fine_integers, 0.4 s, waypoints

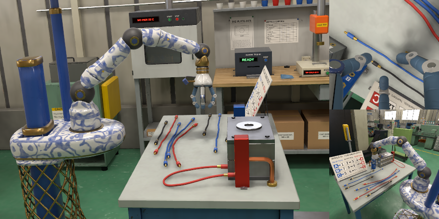R 608 50 1014, -2 -19 -98, 9 98 -19, 48, tips 0 -32 146, 28 16 146, -28 16 146. Base. Camera 534 -1912 1525, -5 97 -26, 100 4 -6
60800,4964,101404,-1458,-31091,2942,4779,0,-3195,14635,2760,1605,14611,-2767,1570,14640,0,0,0

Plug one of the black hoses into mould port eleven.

60753,4874,101315,-1458,-31088,2927,4825,0,-3284,14657,2763,1610,14605,-2802,1593,14659,1417,7108,1
